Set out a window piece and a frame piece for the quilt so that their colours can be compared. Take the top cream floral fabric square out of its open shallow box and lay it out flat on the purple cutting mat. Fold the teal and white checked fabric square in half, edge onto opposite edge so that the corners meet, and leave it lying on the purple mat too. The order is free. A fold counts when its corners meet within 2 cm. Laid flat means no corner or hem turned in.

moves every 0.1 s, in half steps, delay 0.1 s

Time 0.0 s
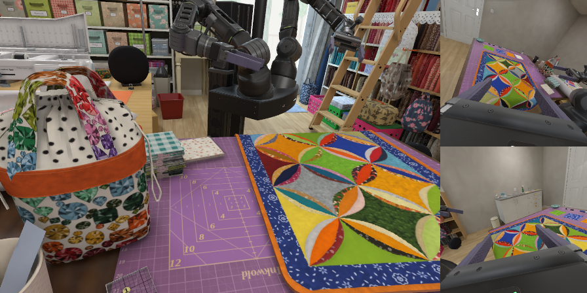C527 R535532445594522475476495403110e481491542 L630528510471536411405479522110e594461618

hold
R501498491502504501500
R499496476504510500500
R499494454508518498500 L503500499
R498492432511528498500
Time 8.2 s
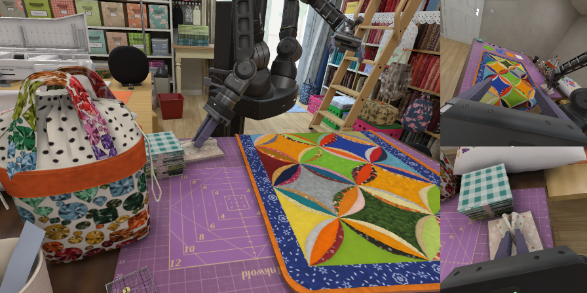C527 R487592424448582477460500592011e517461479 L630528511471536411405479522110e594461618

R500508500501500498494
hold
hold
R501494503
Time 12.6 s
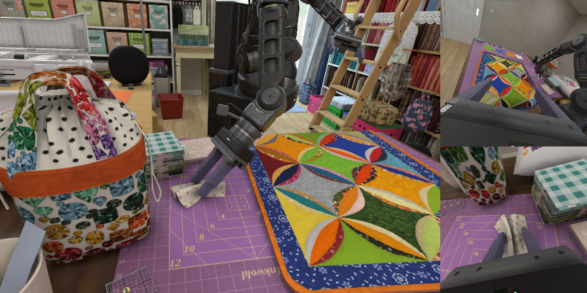C527 R492594372439574473460500592048e534480447 L630528510471536411405479522110e594461618

R498504503501500498540
R498504503501500498540
R501504503500500500534
hold
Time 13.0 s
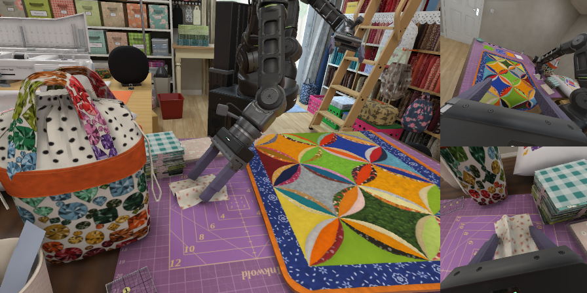C527 R492594372439574473460500592084e534480447 L630528510471536411405479522110e594461618

hold
hold
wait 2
R498494503
R498482503
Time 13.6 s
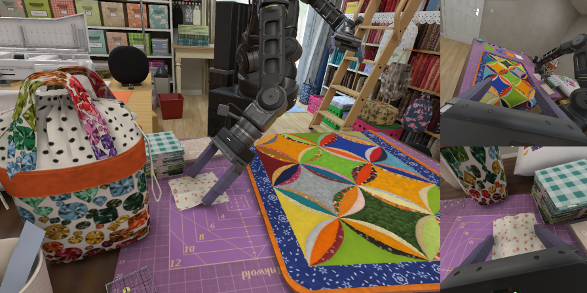C527 R492594372438574473460500591104e534480446 L630528510471536411405479522110e594461618

R499460502
R501442503501500498460
R497428508500500500460
R491422513500500500460
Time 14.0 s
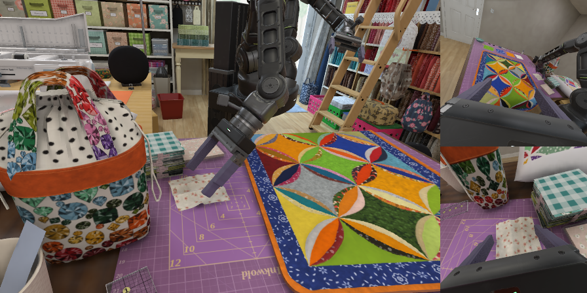C527 R492585373439575473460500591103e531474453 L630528510471536411405479522110e594461618

R482422524500500500462
R472426539
R460440555501502498500
R450454567
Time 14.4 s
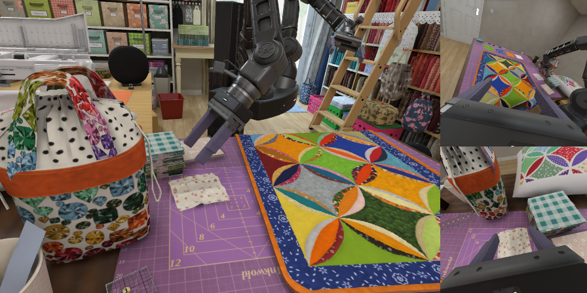C527 R487568379439575473459500591067e524465467 L630528510471536411405479522110e594461618

R441468576501502498500
R439478580501502498500
R444484576501502498500
R451488566501502498500
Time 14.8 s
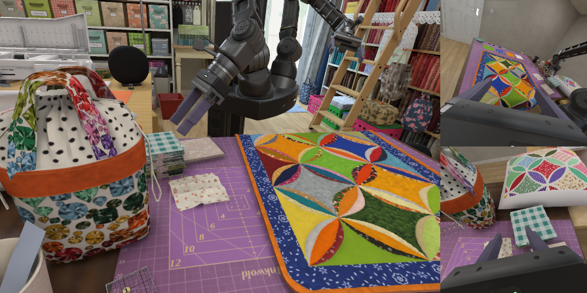C527 R476563393440576474460500592060e517461479 L630528510471536411405479523110e594461618

R465492547
R478494531501502498500
R490496515
hold
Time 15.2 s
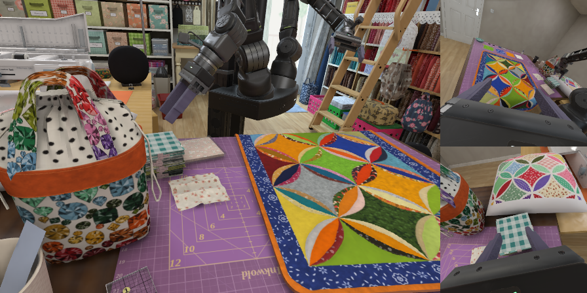C527 R468561405441577475461500592060e513459490 L630528510471536411405479522110e594461618

hold
hold
hold
hold
R501500498
